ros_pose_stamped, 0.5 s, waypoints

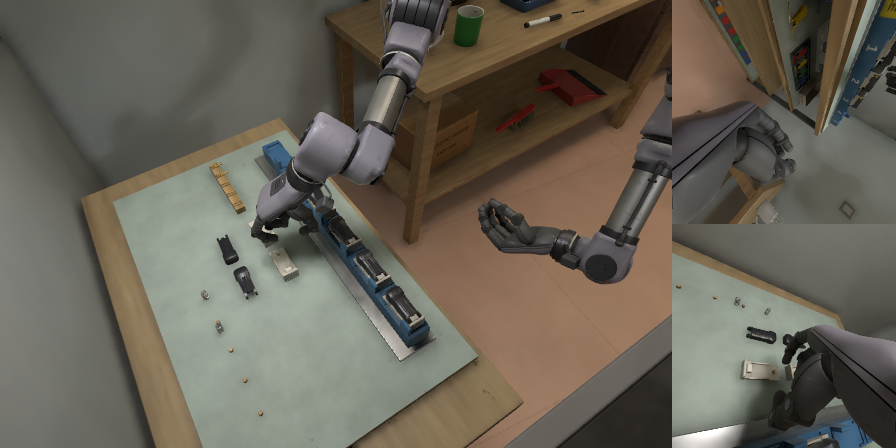R 322 -395 80, -5 10 -99, 38 -92 -11, 24, tips 15 20 108, 23 73 109, 5 44 74, -11 40 66, -27 38 59. L 100 -61 41, -45 -80 40, -11 50 86, 10, tips 15 -34 124, 22 -59 125, 5 -59 125, -12 -60 122, -31 -61 110. Base. Camera 716 -111 707, -56 -27 -78, -37 93 -5
right_pose: {position: {x: 0.3218, y: -0.3948, z: 0.0801}, orientation: {x: -0.979, y: -0.194, z: 0.013, w: 0.056}}
right_gripper: {position: 0.0236}
right_thumb: {thumb_x: 0.0152, thumb_y: 0.0196, thumb_z: 0.1085}
right_index: {index_x: 0.0233, index_y: 0.0729, index_z: 0.1093}
right_middle: {middle_x: 0.0050, middle_y: 0.0436, middle_z: 0.0739}
right_ring: {ring_x: -0.0113, ring_y: 0.0397, ring_z: 0.0657}
right_little: {little_x: -0.0271, little_y: 0.0377, little_z: 0.0595}
left_pose: {position: {x: 0.1004, y: -0.0608, z: 0.0412}, orientation: {x: 0.496, y: -0.230, z: -0.068, w: 0.835}}
left_gripper: {position: 0.0097}
left_thumb: {thumb_x: 0.0153, thumb_y: -0.0345, thumb_z: 0.1244}
left_index: {index_x: 0.0215, index_y: -0.0592, index_z: 0.1254}
left_middle: {middle_x: 0.0050, middle_y: -0.0592, middle_z: 0.1253}
left_ring: {ring_x: -0.0119, ring_y: -0.0598, ring_z: 0.1218}
left_little: {little_x: -0.0310, little_y: -0.0610, little_z: 0.1096}
base: {forward: 0.0000, left: 0.0000, turn_left: 0.000}

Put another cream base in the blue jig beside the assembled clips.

right_pose: {position: {x: 0.3452, y: -0.4137, z: 0.0428}, orientation: {x: -0.937, y: -0.348, z: 0.001, w: 0.003}}
right_gripper: {position: 0.0233}
right_thumb: {thumb_x: 0.0152, thumb_y: 0.0194, thumb_z: 0.1085}
right_index: {index_x: 0.0227, index_y: 0.0729, index_z: 0.1093}
right_middle: {middle_x: 0.0050, middle_y: 0.0432, middle_z: 0.0735}
right_ring: {ring_x: -0.0115, ring_y: 0.0397, ring_z: 0.0658}
right_little: {little_x: -0.0273, little_y: 0.0377, little_z: 0.0595}
left_gripper: {position: 0.0096}
left_thumb: {thumb_x: 0.0154, thumb_y: -0.0345, thumb_z: 0.1244}
left_index: {index_x: 0.0215, index_y: -0.0592, index_z: 0.1247}
left_middle: {middle_x: 0.0050, middle_y: -0.0586, middle_z: 0.1246}
left_ring: {ring_x: -0.0124, ring_y: -0.0598, ring_z: 0.1219}
left_little: {little_x: -0.0311, little_y: -0.0615, little_z: 0.1095}
